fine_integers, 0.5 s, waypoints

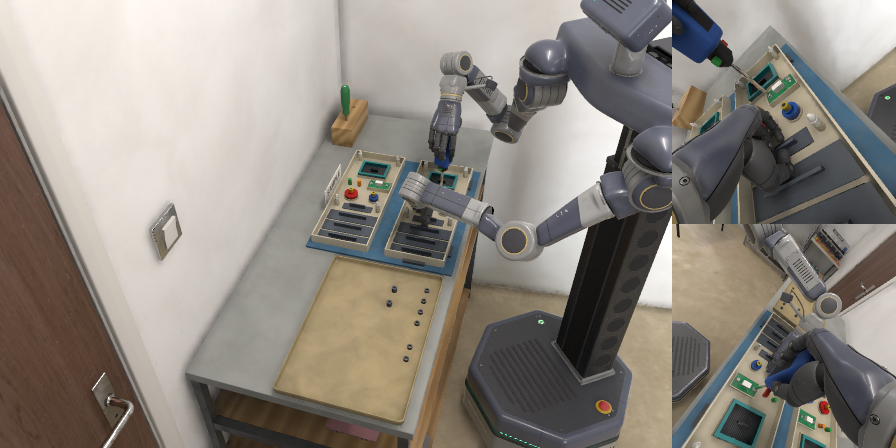R 277 -299 184, 0 3 -100, 58 81 2, 26, tips 14 26 124, 22 59 124, 2 75 126, -13 72 121, -28 65 109. L 366 -234 5, 0 -1 -100, 60 80 -1, 3, tips 17 -34 103, 18 -61 106, 7 -44 66, -10 -42 59, -21 -41 54. Base. Camera 980 1013 1228, -20 -72 -66, -95 31 -5
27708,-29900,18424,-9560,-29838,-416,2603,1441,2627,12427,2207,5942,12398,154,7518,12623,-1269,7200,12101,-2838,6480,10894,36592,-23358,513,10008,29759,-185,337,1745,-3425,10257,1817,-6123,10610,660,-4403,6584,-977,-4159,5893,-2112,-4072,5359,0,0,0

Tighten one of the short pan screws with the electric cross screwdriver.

27708,-29900,17824,-9552,-29855,-405,1040,1860,5821,11228,1949,5432,12200,495,5026,11629,-1142,6593,11993,-2611,6491,10882,36755,-22855,-548,9869,29895,-28,315,1741,-3314,10470,1824,-5851,10642,659,-4397,6552,-1050,-4197,5876,-2145,-4023,5442,1,-2,2
